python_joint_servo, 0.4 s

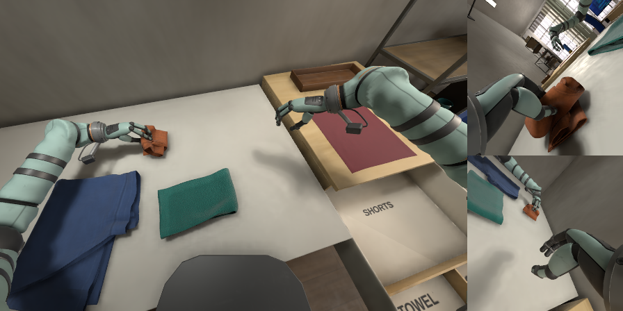R joints 58 67 -31 107 121 -66 -11, 537 -156 892, 8 25 -96, 31 91 26, 30, tips 12 18 104, 18 61 105, 3 61 105. L joints 33 57 -8 80 151 -80 -57, 555 298 806, 21 -57 -79, -26 75 -61, 6, tips 13 -24 105, 18 -44 106, 2 -43 107. Torso joints 139. Base. Head 0 42. Camera 213 0 1232, 54 0 -84, 0 -100 0
right.servo_j([1.016, 1.163, -0.542, 1.870, 2.109, -1.160, -0.199])
right.gripper.move(0.030)
right.move_thumb(0.012, 0.018, 0.104)
right.move_index(0.018, 0.061, 0.105)
right.move_middle(0.003, 0.061, 0.105)
left.servo_j([0.570, 0.994, -0.132, 1.389, 2.635, -1.390, -0.994])
left.gripper.move(0.006)
left.move_thumb(0.013, -0.024, 0.105)
left.move_index(0.018, -0.044, 0.106)
left.move_middle(0.002, -0.043, 0.107)
torso.move(0.139)
base.move(0.000, 0.000, 0.000)
head.move(-0.001, 0.732)

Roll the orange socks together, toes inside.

left.servo_j([0.549, 0.954, -0.068, 1.355, 2.622, -1.466, -0.978])
left.gripper.move(0.000)
left.move_thumb(0.017, -0.059, 0.089)
left.move_index(0.015, -0.019, 0.093)
left.move_middle(0.005, -0.030, 0.099)
